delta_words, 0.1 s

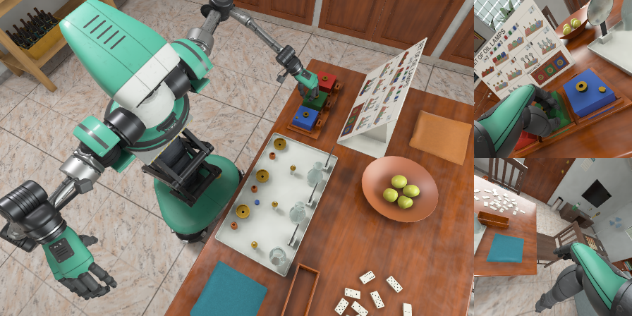R -380 657 97, 0 100 0, 53 0 -85, 96, tips 15 -12 123, 21 106 124, 4 106 125, -13 107 122, -28 104 102. L 207 1018 829, 6 100 -3, -90 6 43, 8, tips 14 -34 124, 25 -59 125, 5 -56 125, -10 -43 56, -22 -41 51. Base. Camera 1092, -9 88 47, 99 10 0

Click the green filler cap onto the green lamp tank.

R right 1t500500500i500500500r500500500 L up 5 tipaway 0 close 8t504479493i497512496m500507497r500500500l501501501 B500500500
